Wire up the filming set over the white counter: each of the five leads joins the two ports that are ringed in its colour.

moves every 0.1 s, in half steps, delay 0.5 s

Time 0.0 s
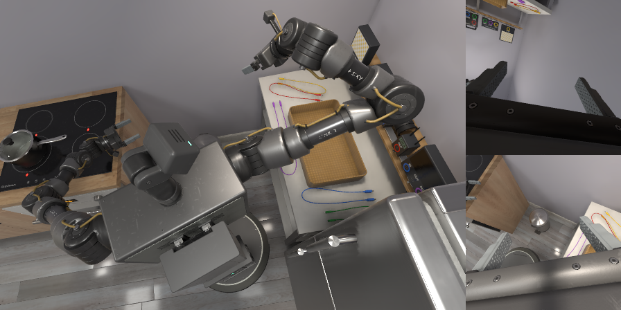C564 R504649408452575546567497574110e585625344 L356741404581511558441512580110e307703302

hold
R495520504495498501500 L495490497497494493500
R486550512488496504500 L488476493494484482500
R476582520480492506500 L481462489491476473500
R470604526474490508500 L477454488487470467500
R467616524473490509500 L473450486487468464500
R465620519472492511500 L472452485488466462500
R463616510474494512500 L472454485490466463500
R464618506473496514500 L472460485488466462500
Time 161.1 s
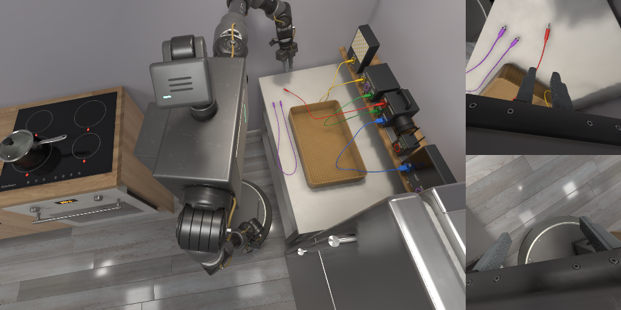C564 R482839271470588463405476521110e461731259 L550752493518596477577500564024e494641494

L510512503512496512500
L520528505523490523500
L532542505534488532500
R503500499 L534548506540486538500
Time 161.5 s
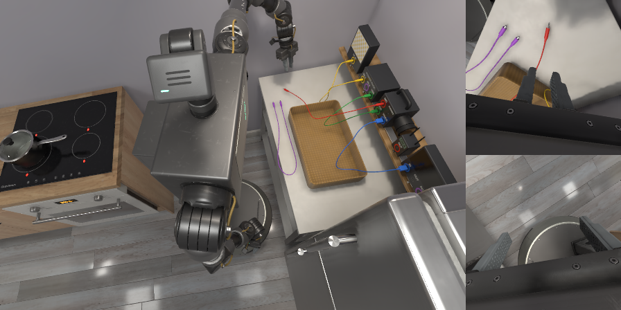C564 R482838271469588463405476521110e462729260 L550751494518596477577500564024e495640494

L529554499544490543500
L520556491546492544500
L506562478548500543500
L498562468548506541500
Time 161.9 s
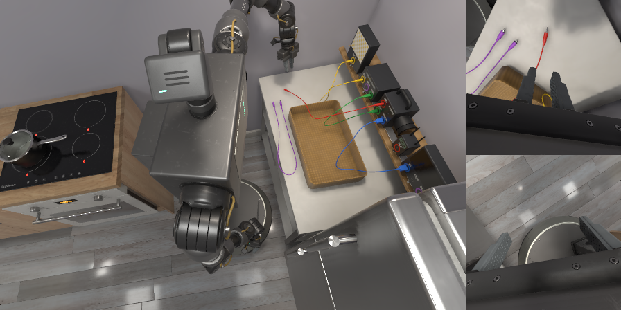C564 R482838271470588463405476521110e462729260 L552754494510599487574502567024e505643492

L492558463541510537500
L492546467534510528500
L492526479520506517500
hold
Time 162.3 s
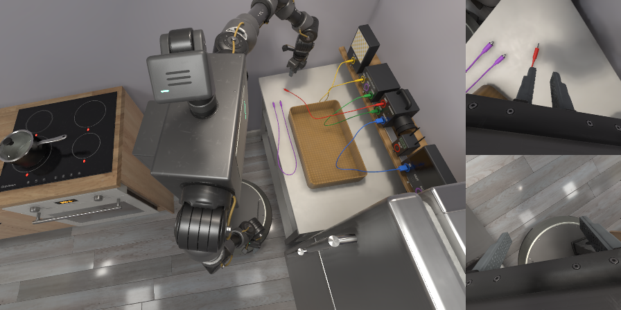C564 R483838271469588463405476521110e462729260 L557764494485598511570502572024e526650484

L497500501502500501500
hold
hold
L491524511500502500500
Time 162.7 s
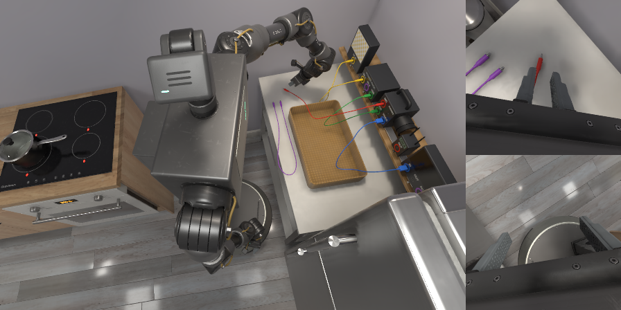C564 R483838271469588463405476521110e462729260 L557775488464585538573500569024e546666464

L480548521500504500500
L472562527500506500500
L478558524
L486548515
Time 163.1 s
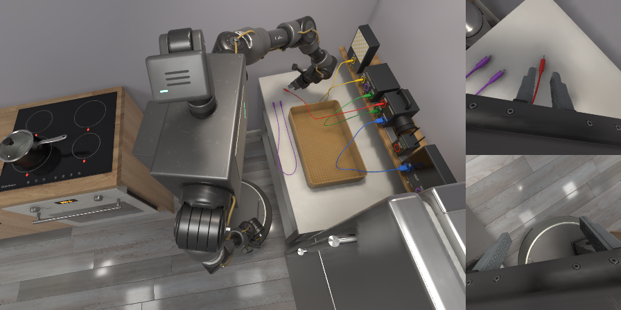C564 R482838271470588463405476521110e462729260 L556776487462583542574500568024e549669460

L493538508
L496532502
L498528503
L499518502
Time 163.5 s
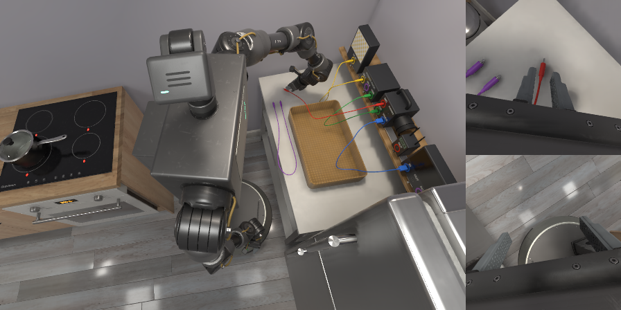C564 R483838271469588463405476521110e462729260 L553784490463582543575500566024e547675458

hold
L500502500500502500500
L500502500500502500476
hold
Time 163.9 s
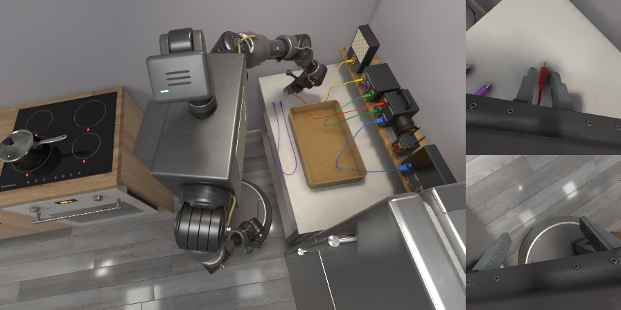C564 R482838271469588463405476521110e462729260 L551793492463583543576500565024e546684453

hold
hold
hold
hold
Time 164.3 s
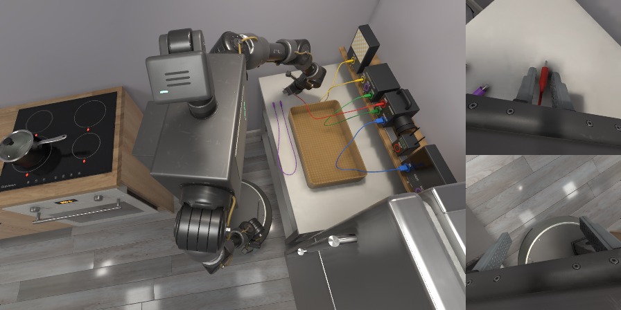C564 R482838271470588463405476521110e462729260 L551794493463582543576500565024e545685452

hold
hold
L501470503
L499438502501496498500
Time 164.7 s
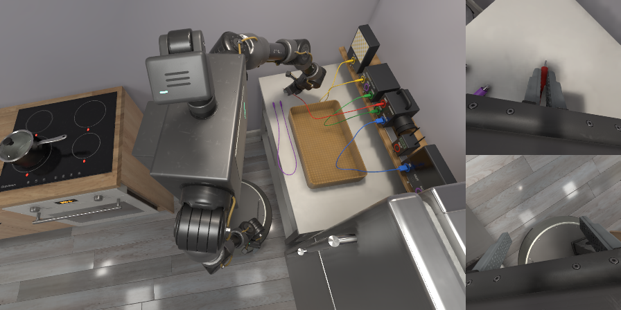C564 R482838271470588463405476521110e462729260 L551794492463582543576500565010e545685452

L492414498499484495500
L481412489497470489500
L473426483496456484500
L469448479498448480500
L468464480496442479500
L469468479496442479500
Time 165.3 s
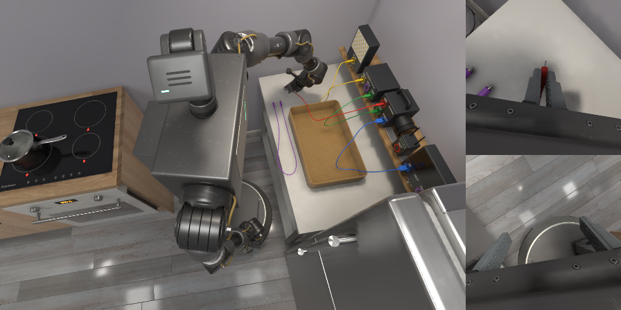C564 R483838271469588463405476521110e462729260 L550785493463583542574499567010e545675461

L470466480495442478500
L471466478496444479500
L472466476495444481500
L477466472493442481500
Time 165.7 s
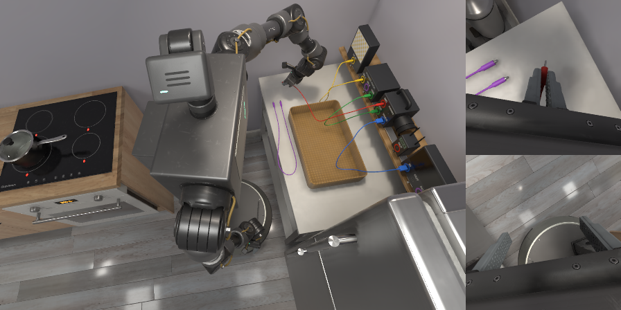C564 R482838271469588463405476521110e462729260 L545773489463588529548492587010e536662474

L485466467492440483500
L491466464489442484500
L497466458488442486500
L502466454484442488500
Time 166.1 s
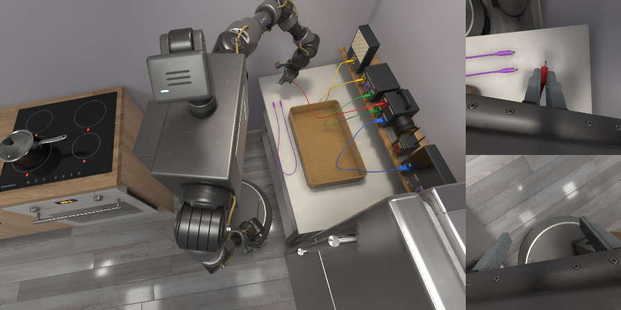C564 R482838271469588463405476521110e462729260 L540767485467593515515490598010e526657482

L508466449483442490500
L513466447479442492500
L520466444476444493500
L526468441475444494500
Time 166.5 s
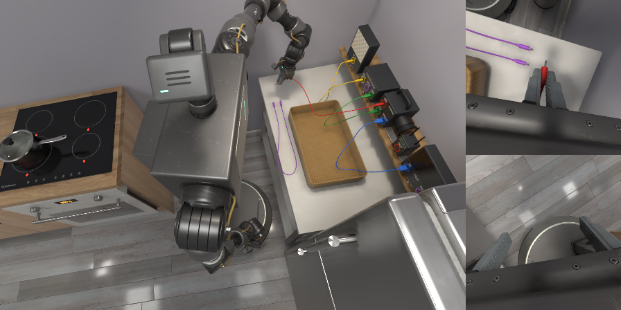C564 R482838271469588463405476521110e462729260 L537760478477597496470497595010e512648490

L532468435473446495500
L537468431473446495500
L541466429470446496500
L545468429470446496500
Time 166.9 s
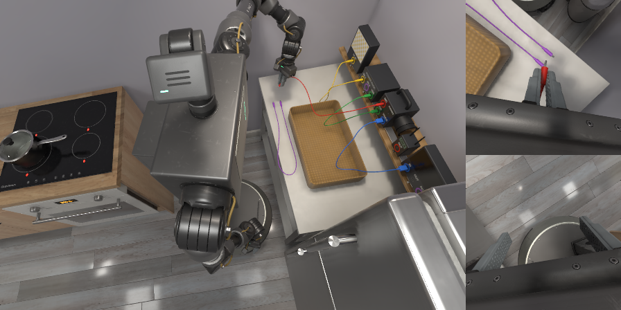C564 R482838271469588463405476521110e462729260 L539753468489596476437511576010e504643493

L550468430469446497500
L552470426471446498500
L557470425472446500500
L561470422472444500500
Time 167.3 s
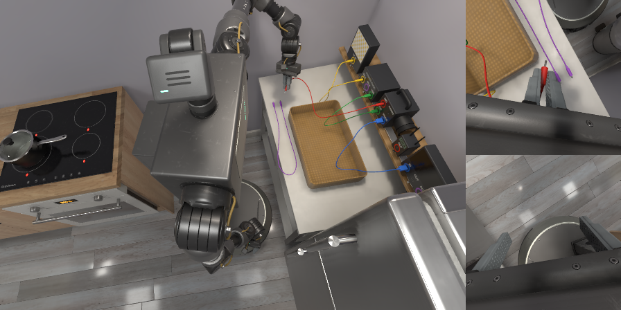C564 R482838271469588463405476521110e462729260 L546747455504591458414525545010e499641494

L566470423472444500500
L567472421474444501500
L572472420475446503500
L576474417475446503500
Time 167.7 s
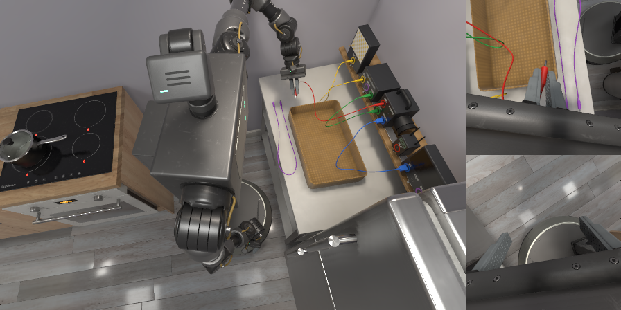C564 R482838271469588463405476521110e462729260 L555742443520582447405531511010e498640494

L581474416474444505500e562538479
L582476414475444506500
L584476415477446507500
L584478415479446508500
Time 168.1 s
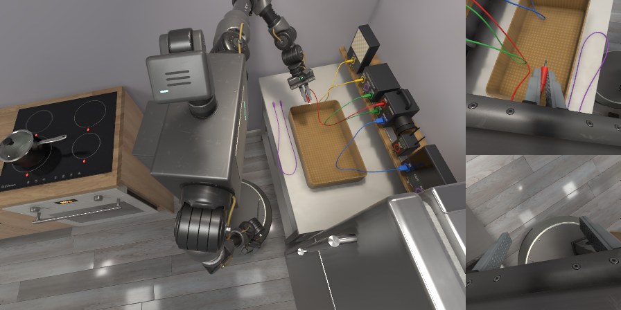C564 R482838271470588463405476521110e462729260 L568736427541572444409529471010e500643493

L584480415479448508500
L584480415479448508500
L583480417478448510500
L581480421478448510500e602530417
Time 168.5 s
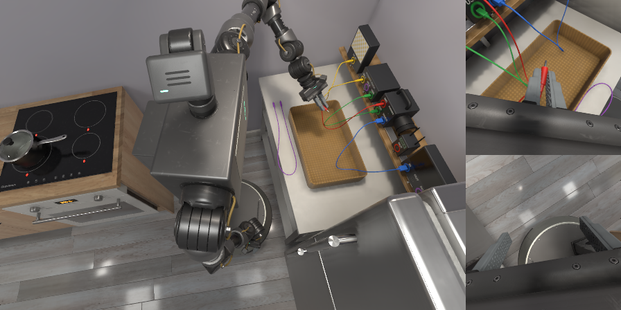C564 R482838271470588463405476521110e462729260 L584731411558565451426517435010e512650490

L582480419479448508500e608522404
L582482419479448508500e606518391
L580480418479448508500e599520380
L578480421478448510500e587524368
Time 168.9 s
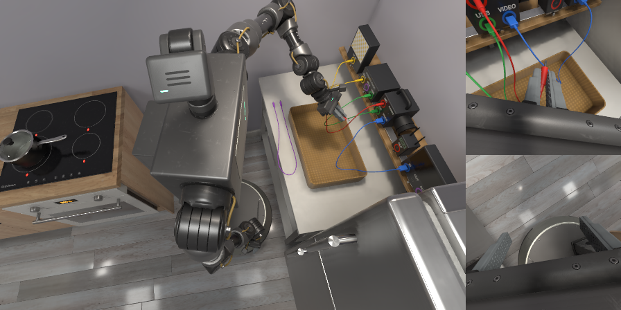C564 R482838271469588463405476521110e462729260 L602727393570562466456500410010e534662476

L569482429479454508500e567528374
L552488445484464507500e546526394
L529496468491478504500
L509498489
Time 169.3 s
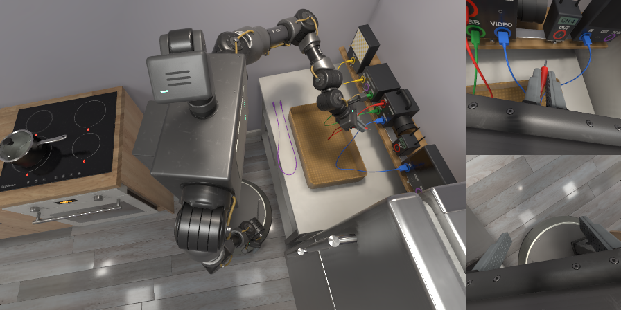C564 R482838271469588463405476521110e462729260 L616724379576562480485486402010e549665462

hold
hold
hold
hold
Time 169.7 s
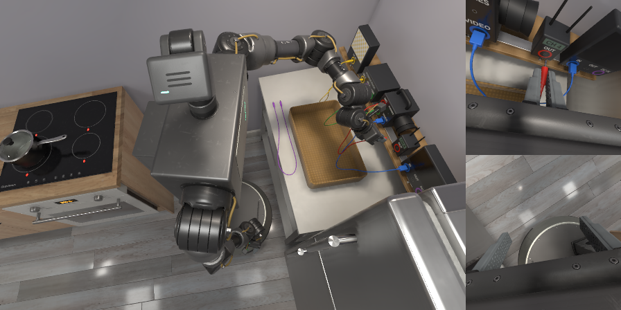C564 R483838271469588463405476521110e462729260 L629721366576564493514474404010e563670439

hold
L503500499
hold
hold
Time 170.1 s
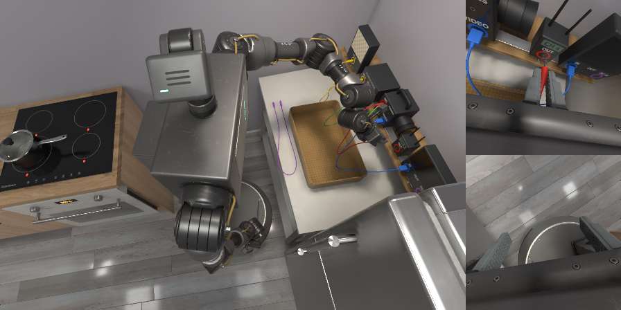C564 R482838271470588463405476521110e462729260 L629721366576564494516473405010e564671435

hold
L513526494
L525552490
L534574486e506508475
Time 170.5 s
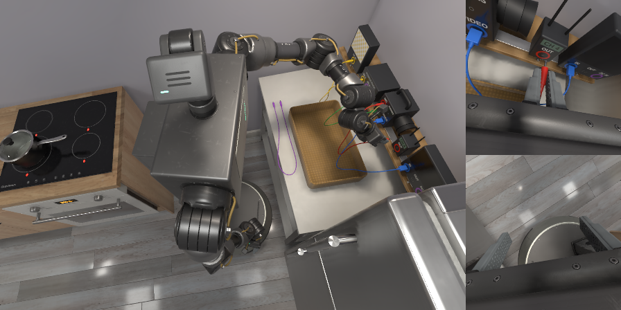C564 R482838271469588463405476521110e462729260 L630721365576564494516473405010e564671435

L537576485500500500500e510506468
L537558490
L531534495
L523514500
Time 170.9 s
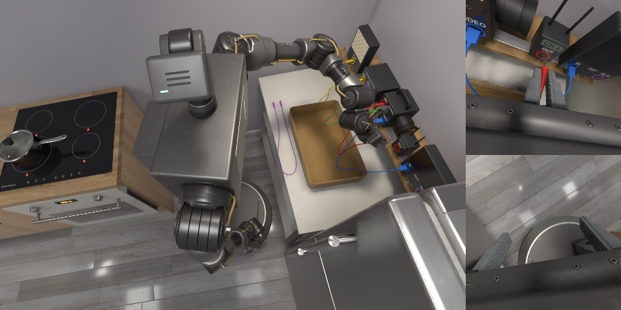C564 R482838271470588463405476521110e462729260 L631724365576564495516473405010e564671435

L518504501
L515500502
L515500502
L517500503
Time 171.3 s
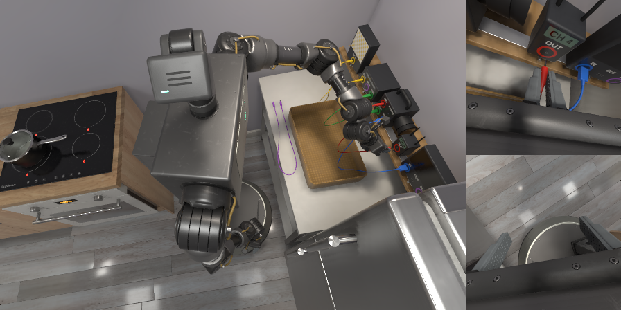C564 R483838271469588463405476521110e462729260 L638737363576565495516473405010e566672430

L520498503
L521500504500498504500
L513500501499498506500
L506502501500496500500
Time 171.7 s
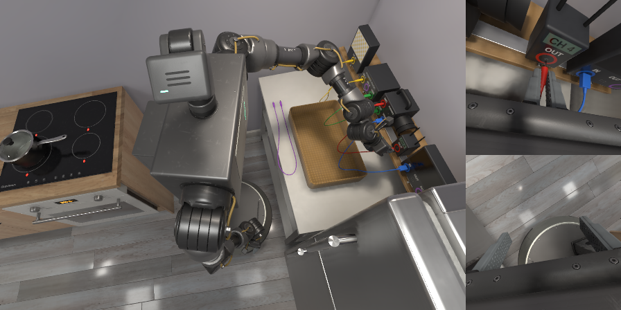C564 R482838271469588463405476521110e462729260 L642738363576564495516473405010e566672427

L506502501502494489500
L506502501501500491500
L505500503499508497500
L505500503499510502500
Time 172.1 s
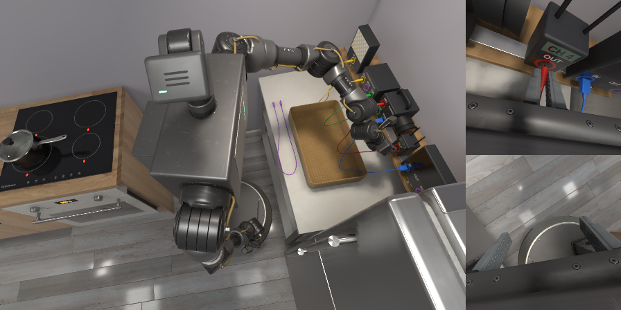C564 R482838271470588463405476521110e462729260 L644737363575566495517474405010e567672426

Le504486505
hold
hold
hold
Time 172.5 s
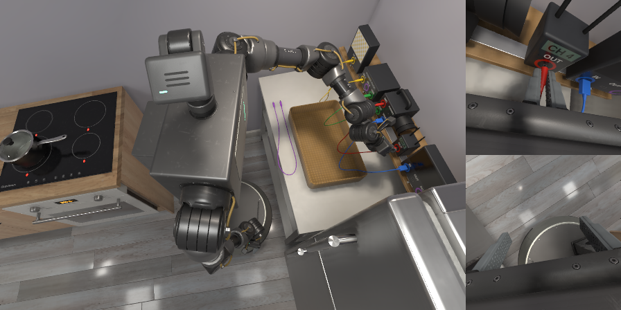C564 R482838271470588463405476521110e462729260 L644738363577563496517473405010e567673426

L513500501500498500500
L520500503
L524500503500496500500
L528500503500494500500
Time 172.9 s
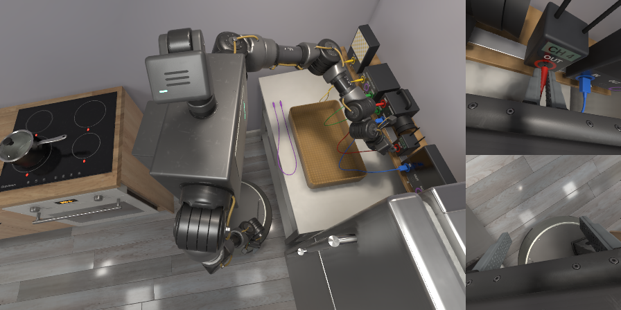C564 R482838271470588463405476521110e462729260 L644738364577564493513473405010e567671428

L528500503498494503500
L521500504497496505500
L521502504499496497500
L521502504502494489500
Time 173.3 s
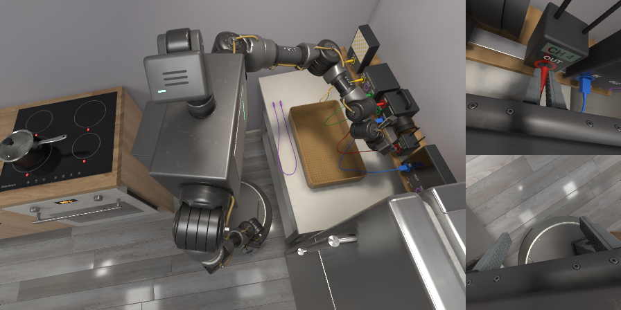C564 R482838271470588463405476521110e462729260 L645737364576565493514474405010e567671427

L520502505502500489500
L518500504500506496500
L510500503
L503500502500498500500
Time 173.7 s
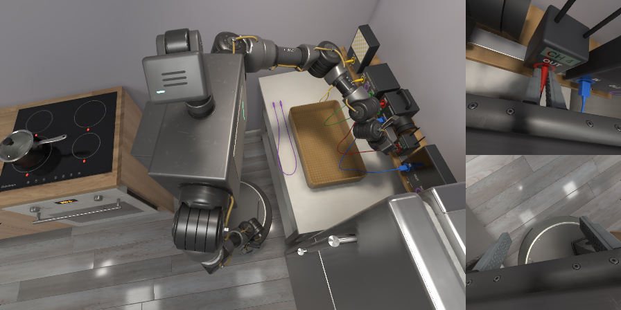C564 R482838271470588463405476521110e462729260 L646737364575566495517473405010e567671425

L502500501
hold
hold
L500500500
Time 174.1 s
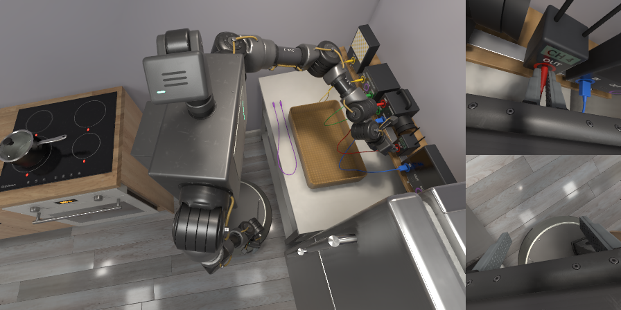C564 R482838271470588463405476521110e462729260 L646738364576564494515474405010e567672426

L498500499
hold
hold
hold
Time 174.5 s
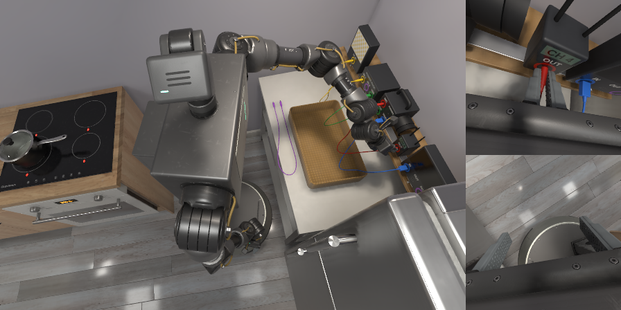C564 R482838271470588463405476521110e462729260 L646738364576564495516474405010e567672426

L496500500
L496500500499500502513
L498500499
L500500500
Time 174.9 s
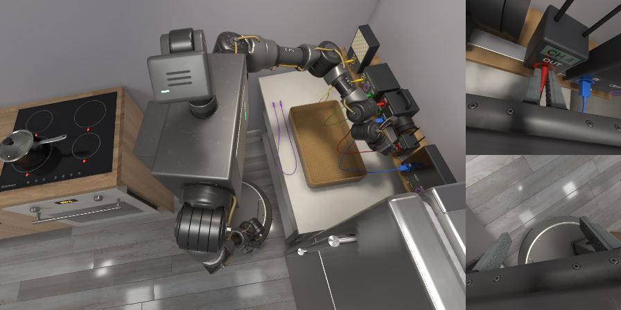C564 R483838271469588463405476521110e462729260 L646738364577564495516473405010e567672426

hold
L499498502
L483486501
L460474501e494494525
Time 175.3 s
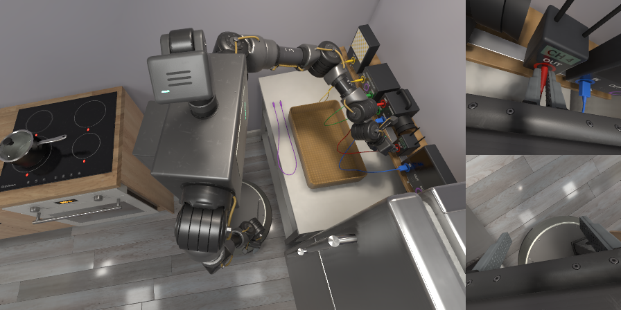C564 R483838271469588463405476521110e462729260 L646738364576564495516473405017e567672426

L436466498e490496532
L422466497e487504529
L420470496e484514526
L430478495e485518517
